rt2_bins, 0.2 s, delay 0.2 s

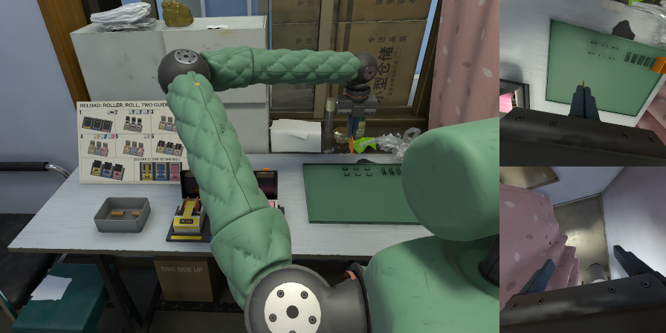R 755 -519 277, 0 0 -100, 0 -100 0, 110. L 739 24 211, 1 0 -100, 0 -100 0, 2. Base. Camera -219 263 726, 83 8 -56, 6 -100 -4

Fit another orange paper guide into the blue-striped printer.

0 128 128 128 128 128 128 0 112 169 128 128 128 128 255 128 128 128
